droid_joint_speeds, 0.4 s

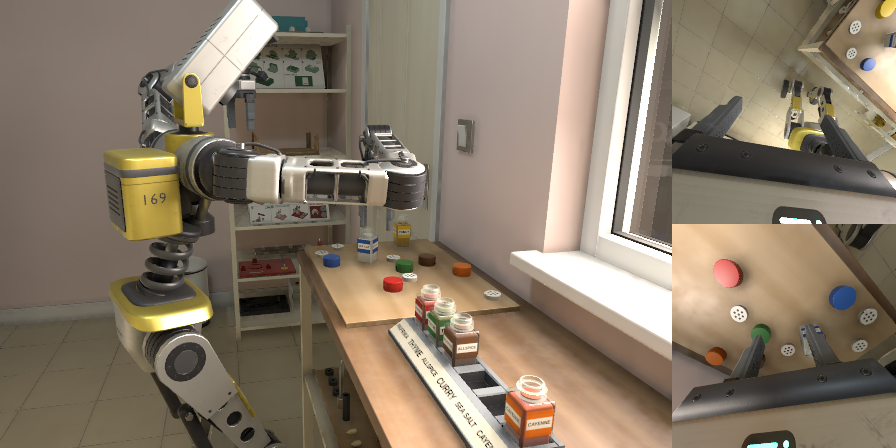R joints 85 38 -75 102 -92 102 35, 440 -146 135, 0 0 -100, -48 88 0, 58. L joints 158 60 -113 114 -45 111 -124, 280 259 360, 0 0 -100, 0 -100 0, 110. Torso joints 409. Base. Camera -340 -1083 452, 56 79 -25, 82 -58 0

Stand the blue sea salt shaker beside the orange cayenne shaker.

[0.05, -0.52, -0.06, -0.49, -0.06, -0.01, 0.13, 0.48, 0.00, 0.00, 0.00, 0.00, 0.00, 0.00, 0.00, 0.00, 0.000, 0.000, 0.000, 0.000]
